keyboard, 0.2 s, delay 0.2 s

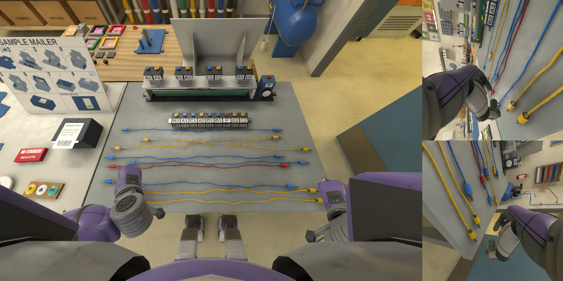R 409 506 48, 69 72 0, -4 3 100, 13, tips 17 27 106, 18 67 108, 6 43 74, -10 40 66. L -300 506 90, -69 72 -5, 4 -3 -100, 13, tips 17 -27 106, 17 -67 108, 6 -43 75, -10 -41 66. Base. Head 0 63. Camera 559, 0 89 45, 100 0 0

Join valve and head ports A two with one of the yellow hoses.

R> a2 f5 s5 L> a2 f5 s23 x1
